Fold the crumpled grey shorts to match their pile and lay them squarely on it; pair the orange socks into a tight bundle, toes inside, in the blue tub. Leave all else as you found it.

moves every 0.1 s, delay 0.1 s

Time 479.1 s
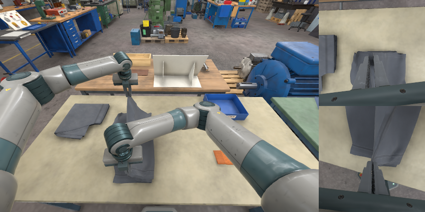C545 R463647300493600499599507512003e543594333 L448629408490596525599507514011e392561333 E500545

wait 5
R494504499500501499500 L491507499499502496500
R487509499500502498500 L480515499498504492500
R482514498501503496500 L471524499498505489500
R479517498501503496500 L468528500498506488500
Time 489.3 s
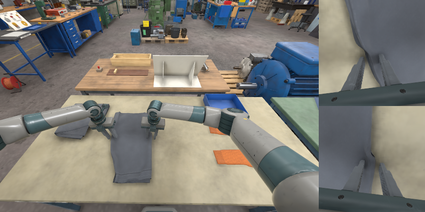C545 R482677360487599500599513498031e570600331 L423677360513599500599487498030e358585302 E500545

R496500499500500500493 L507500499500500500493
R495500499 L507500499
R495499499500500500493 L506500498500500500492
R495500499 L506500498
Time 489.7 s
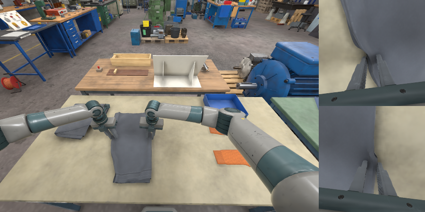C545 R481678360488599500599512498018e568600331 L425677360512599500599488498017e359585303 E500545

R495500499500500500492 L506500498500500500493
R496500499 L506500499
R496500499500501500493 L506501498500500500495
R496500499 L506501498
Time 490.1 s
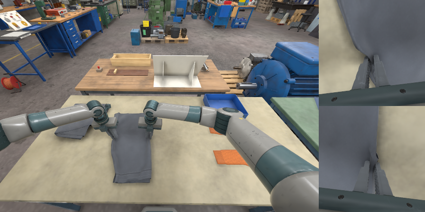C545 R479677360488599500599512498007e567600331 L426677360513599500599487498008e359585303 E500545

R496501499 L506502498
R497501499500500500500
hold
hold
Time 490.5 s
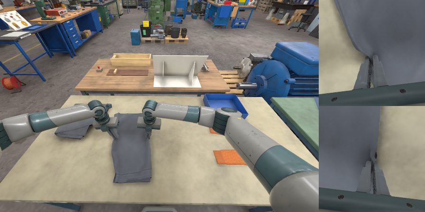C545 R478677360488599500599512498007e566600331 L428677360513599500599487498007e360586304 E500545

hold
R500501499
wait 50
R501491499 L500493498
R501481499500500501500 L500483499500500499500
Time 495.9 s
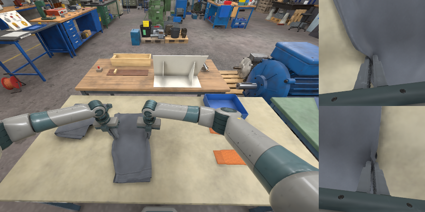C545 R478677360488599500599512498006e566600331 L428676360513599500599487498006e360585304 E500545

R502472499500500501490e507486506 L500473499
R503467499500500501500e506482508 L500467499500500498500
R503463499500500501500 L500463499500500498500
R502461499500500501500 L500461499
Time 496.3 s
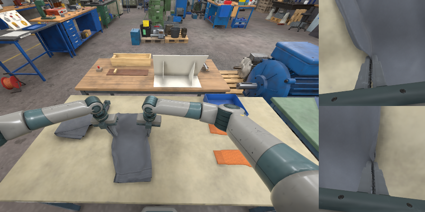C545 R478667359487599500599513498004e568595333 L428667359514599500599486498005e358581302 E500545

R501459499 L500459500500500498500
R501458499500500501500 L501457500e495481501
R501456499500500501500 L501456499e495480501
R501454498 L501454499499500499500e496480502
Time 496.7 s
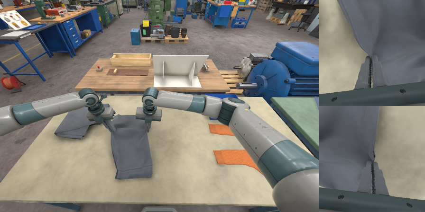C545 R478654359486599501599514498004e570589335 L428654360516599500599484498005e355575302 E500545

R501452499500500501500 L501452498e496479502
R501451499 L501450499499500498500
R501449499500500501500 L501448499
R501448498 L501447499
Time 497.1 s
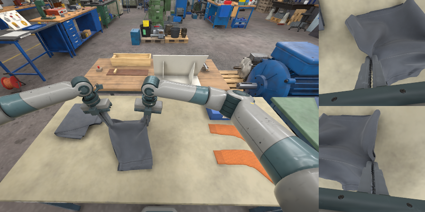C545 R478639359485599501599515498004e570581338 L428639360518598500598482498005e353568302 E500545

R501445499500500501500 L501445498500500499500
R501444499e499467507 L501444498500500499500
R501441498499500501500 L502441499
R501439498 L502440499500501499500
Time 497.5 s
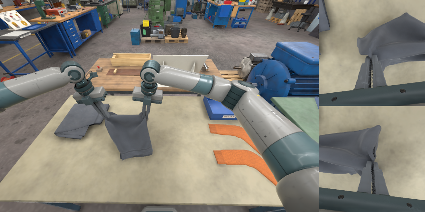C545 R478619359484599501599516498004e570571340 L428619359519598500598481498005e353562302 E500545

R501437498500500501500 L502438499500501498500
R501440499500500501500 L502439498e502473505
R501455499 L501455498e502479504
L501474498e503488503
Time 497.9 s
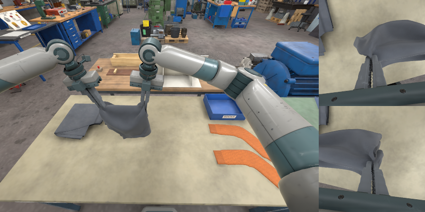C545 R478602359483599501599517498004e569560342 L428602359521598500598479497005e353553303 E500545

hold
hold
L501498499
hold
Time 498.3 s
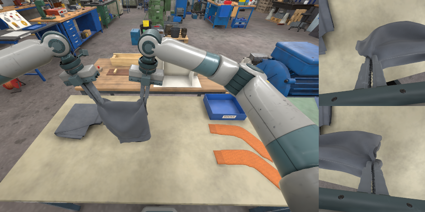C545 R478601359483599500599517498004e569559342 L428601359521598500598479497005e353552303 E500545

R501498498
hold
R501498498
R501498498
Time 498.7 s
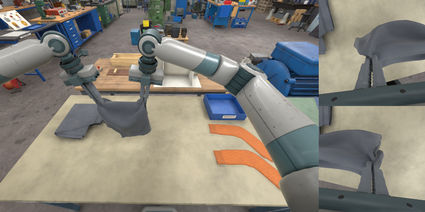C545 R478601359483599500599517498004e569559342 L428601359521598500598479497005e353552303 E500545

hold
hold
hold
hold
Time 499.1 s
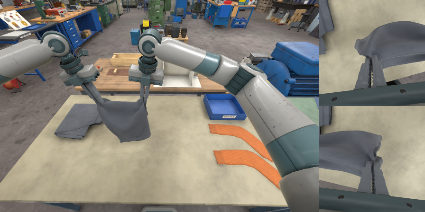C545 R478600359483599500599517498004e569559342 L428601359521598500598479497005e353552303 E500545

hold
hold
hold
L501498498
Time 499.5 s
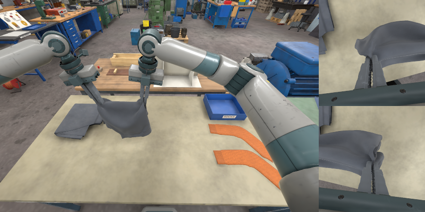C545 R478600359483599500599517498004e569559342 L428601359521598500598479497005e353552303 E500545

hold
hold
hold
hold
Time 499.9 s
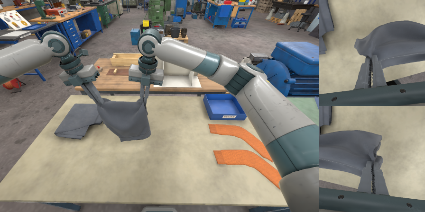C545 R478600359483599500599517498004e569559342 L428601359521598500598479497005e353552303 E500545

hold
hold
hold
hold
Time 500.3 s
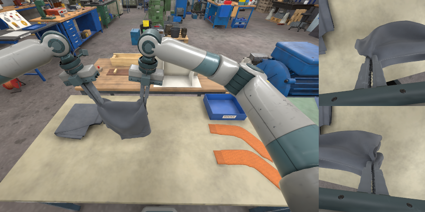C545 R478601359483599500599517498004e569559342 L428601359521598500598479497005e353552303 E500545

hold
hold
hold
hold
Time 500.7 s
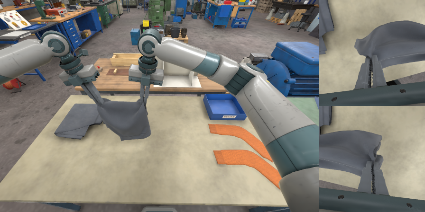C545 R478601359483599500599517498004e569559342 L428601359521598500598479497005e353552303 E500545

hold
hold
hold
hold
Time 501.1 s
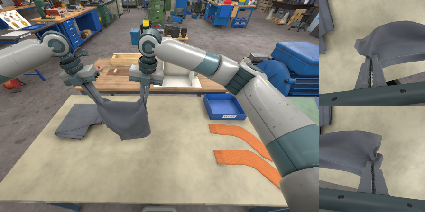C545 R478601359483599500599517498004e569559342 L428601359521598500598479497005e353552303 E500545

hold
hold
R492498506501495499500 L493498500500495498500
R482498515502491498500 L486498501500491495500
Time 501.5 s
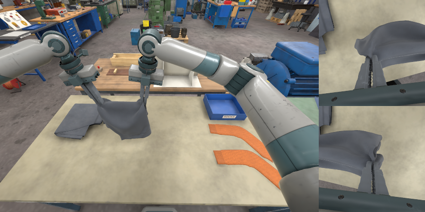C545 R477600360483599500599517499004e568558342 L428601359521598500598479498005e352552303 E500545

R474498521502488497500 L479498501500488493500
R471498524503487496500 L476498501500487493500
R471497524503486496500 L477498501500487493500
R472497525504486496500 L478497502500487493500
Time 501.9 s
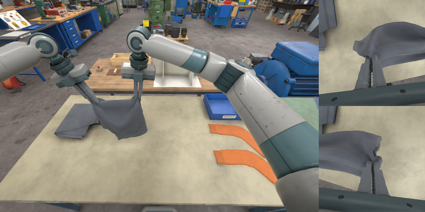C545 R469600367487599500598513513004e556555343 L421600360529596503595471512005e348554295 E500545

R472497525504486497500 L478497502500487493500
R472497525504486497500 L478497503500487492500
R471497525503486497500 L477497502500487492500
R471497525503486496500 L476497502500486492500
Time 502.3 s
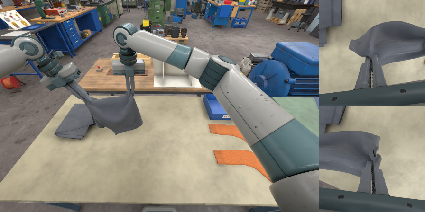C545 R458600377492600501595508530004e542551342 L412600362537593508589463527005e343555287 E500545

R470497525504486496500 L476497502500486493500
R471497525504485496500 L477497502500486493500
R471497525504485496500 L477497502500487493500
R473497524504486497500 L478497503500487493500
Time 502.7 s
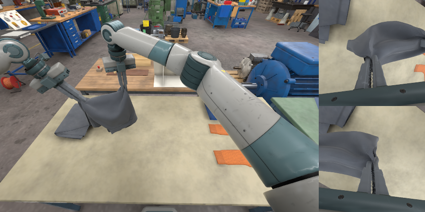C545 R448599385496600502589503545004e524547337 L404600363542590514580456540005e339556279 E500545

R481498517 L484497502
R490498509503495499500 L491498500500495497500
hold
hold
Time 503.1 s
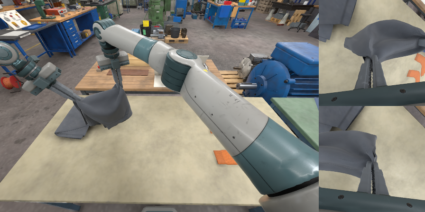C545 R444599389497600504586500551004e513544333 L401600363545588516576453545005e338556276 E500545

hold
hold
hold
hold
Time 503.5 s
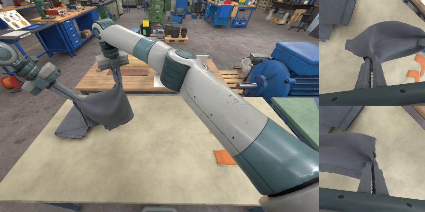C545 R444599389497600505586500551004e512544333 L401599363545588516576453545005e337556275 E500545

R502498497
hold
R503499497 L502498499
R502499497
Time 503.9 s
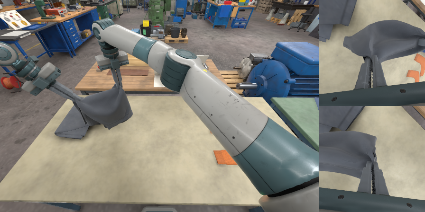C545 R444599389497600505586500551004e513544333 L401599363545588516576453545005e337556275 E500545

hold
hold
hold
R503498497
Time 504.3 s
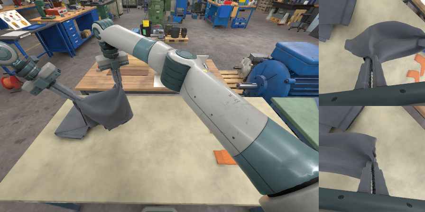C545 R444599389497600504586500551004e513544333 L401599363545588516576453545005e338556276 E500545

L503498499
R504498498 B500501501
R505499498 L505498499 B501502501
R506499498 L505498499 B501502501
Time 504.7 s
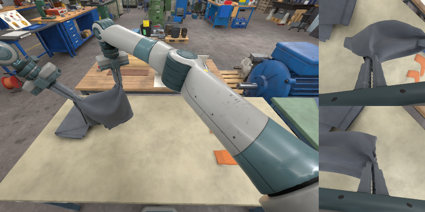C545 R444599389497600505586500551004e513544333 L402599364545588516576453545005e337556276 E500545

R507499498 L506499499 B501503502
R509498498 L508499499 B501503502
R510498497500501500500 L509498499 B501504502
R512498497 L510498499500501500500 B501504503
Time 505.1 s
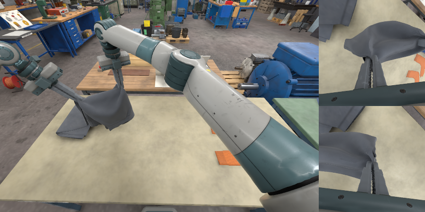C545 R447599389497600505586500550004e517545335 L404599364545588516576453545005e338556277 E500545

R513498497 L511498499 B501505503
R514498498 L512498499 B501505503
R515498498500501500500e513500504 L513499500500501500500 B502506504
R515499497e513499504 L514498500e504498508 B502506504
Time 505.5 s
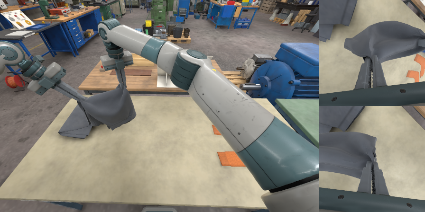C545 R450599389497600505587500550004e522546337 L407599364545588516576453544005e339556279 E500545

R517499498500501500500 L516498500500501500500 B502507504
R518499497 L518498499500501500500 B502508505
R520498496500501500500 L518498499500502500500 B502508505
R520498496 L518499499 B502508505
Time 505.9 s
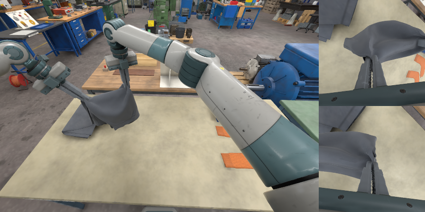C545 R455599388497600505587500549004e529546339 L412599364545588515577453543005e340555281 E500545

R522498497500502500500 L520499499500502500500 B503509505
R523498497 L522498499 B503509506
R524499497499502500500 L522499500500502500500 B503509506
R525499496 L523498500 B503510507
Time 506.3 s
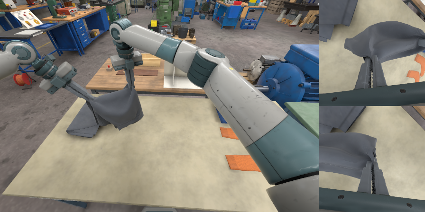C545 R463599388497600505588500547004e537547340 L419599364545588514578453541005e342556285 E500545

R526499496500502500500 L524498499501502500500 B503511507
R527499496 L525498499 B503511507
R528498496500502500500 L526499498500502500500 B503511507
R529498495 L527498499500502500500 B503512507
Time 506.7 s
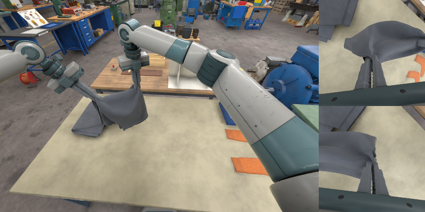C545 R470599387497600505589500545004e545548342 L426599364546588514579453540005e344556289 E500545

R530498495499502500500e526500502 L528498499500502500500 B503512508
R530499495 L528498499500502500500 B504513508
R531498495500502499500 L529499498500502500500 B504513508
R532498495500502499500 L530499498500502500500 B504513508
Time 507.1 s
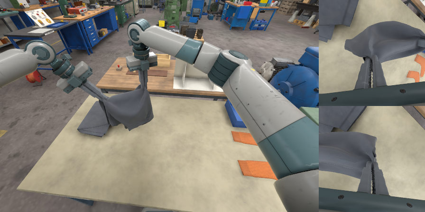C545 R479599386497600505590500543004e555548343 L434599364546588513580453538005e347557294 E500545

R533499494500502500500 L531499498500503500500 B504513509
R534498493500503500500 L532498497e514499520 B504514509
R534499493 L532498497500503500500e515497520 B504515509
R535499493499502500500 L532498497 B504515509
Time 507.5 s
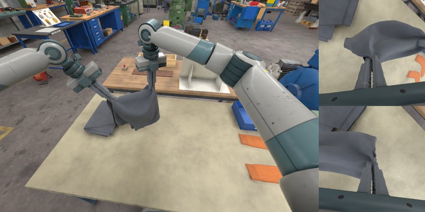C545 R489599384498600505591500541004e565550342 L444599364546588511581453536005e351557300 E500545

R535499493499502500500 L533498497500502499500 B504515509
R536499492499503500500 L535499497500503500500 B504515510
R537498492 L536499497 B504515510
R537498492500503500500 L535498497500503500500 B504515510
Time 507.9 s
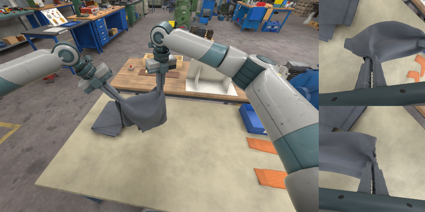C545 R502600382498600505593500538004e578552340 L456601363546588510582453534005e358558307 E500545

R538499492 L535498496 B505516510
R538499491500503499500 L536498495500503500500 B505516510
R538499491 L536499495501503500500 B504516510
R539499490500503499500 L536499495501503500500 B504516510
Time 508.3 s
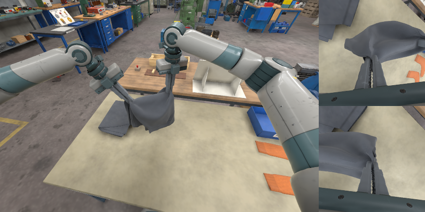C545 R512601380498600505594500535004e587553338 L465601362547588508583453531005e363558314 E500545

R539498489500503500500 L537498494500503500500 B505517510
R539498489500503500500 L538498494500503500500e525498522 B505517511
R539499490499503500500e533500487 L537499495500503500500 B504516511
R539499489e532499486 L537498494 B504516511
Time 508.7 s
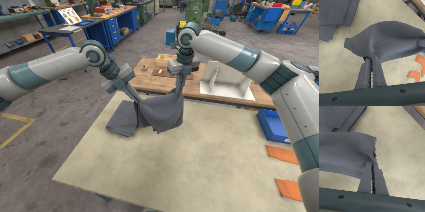C545 R526599376498600505595500532004e600553333 L479599361547588506584453528005e372556320 E500545

R540497489500502500500e531499485 L538497493500503499500 B505517510
R539498488500503500500e532501484 L538498492500503499500 B505517510
R538499488500503500500e531502483 L537499493500503499500 B505517511
R538499488500503500500e531502482 L537499493500503500500 B505517511
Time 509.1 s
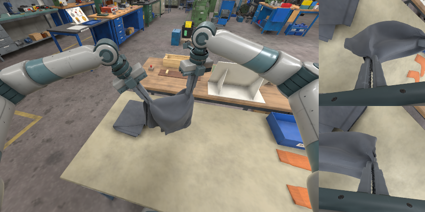C545 R537599374498600505596500529004e609553329 L489599359547588505584453526005e379556327 E500545

R539499487500503500500 L537498492500503500500 B505517511
R539499487 L537499491500503500500 B505517511
R539499486499503499500 L537499491501503500500 B505517511
R538498486 L536499491501503500500 B504517510
